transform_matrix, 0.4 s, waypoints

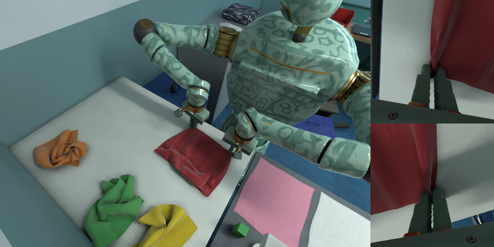R 362 -206 793, 0 0 -100, -16 -99 0, 5. L 385 1 793, 0 0 -100, -1 -100 0, 8. Base. Camera 773 7 1405, -51 -32 -79, -57 82 4
right matrix: 0.987 -0.158 -0.003 0.362 -0.158 -0.987 -0.001 -0.206 -0.002 0.001 -1.000 0.793; gripper: 0.005
left matrix: 1.000 -0.012 -0.003 0.385 -0.012 -1.000 0.000 0.001 -0.003 0.000 -1.000 0.793; gripper: 0.008
base: 0.000 0.000 0.000

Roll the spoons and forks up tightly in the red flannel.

right matrix: 0.987 -0.158 -0.003 0.363 -0.158 -0.987 -0.001 -0.205 -0.003 0.001 -1.000 0.790; gripper: 0.002
left matrix: 1.000 -0.013 -0.004 0.385 -0.013 -1.000 -0.001 0.000 -0.004 0.001 -1.000 0.792; gripper: 0.005
